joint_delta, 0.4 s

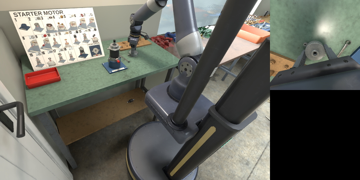R joints -3 43 86 0 51 135, 531 24 867, 0 0 -100, -74 68 0, 62. Torso joints 481. Base. Camera -227 519 1353, 59 -43 -69, -51 -85 9

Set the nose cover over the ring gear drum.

R494478500500522506493
